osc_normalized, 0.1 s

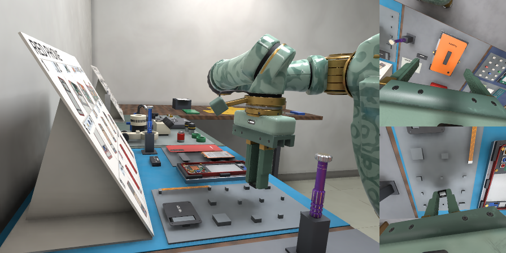R 500 -105 46, 1 0 -100, 3 -100 0, 19. L 535 225 234, 0 0 -100, 0 100 0, 110. Base. Camera 807 268 221, -40 -90 -18, -91 40 5

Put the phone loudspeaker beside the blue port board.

[-0.063, -0.134, 0.008, -0.004, 0.000, -0.036, 0.70, 0.000, 0.000, 0.000, 0.000, 0.000, 0.000, -1.00, 0.000, 0.000, 0.000]
